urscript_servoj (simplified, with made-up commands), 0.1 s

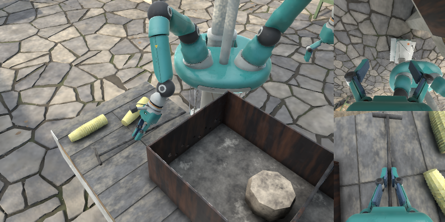R joints 9 40 101 -91 41 115, 593 -388 45, 38 -48 -79, -79 -62 0, 9. L joints -4 6 88 -20 87 5, 420 289 321, 0 0 -100, 0 -100 0, 96. Torso joints 525. Camera 1269 -205 864, -71 -6 -70, -8 100 -1
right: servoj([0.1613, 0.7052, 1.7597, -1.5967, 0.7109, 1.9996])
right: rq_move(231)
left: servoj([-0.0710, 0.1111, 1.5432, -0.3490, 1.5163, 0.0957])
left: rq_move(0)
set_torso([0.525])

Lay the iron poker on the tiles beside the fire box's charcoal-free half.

right: servoj([0.1788, 0.7459, 1.7548, -1.6570, 0.7035, 2.0592])
right: rq_move(255)
left: servoj([-0.0705, 0.1105, 1.5442, -0.3493, 1.5162, 0.0955])
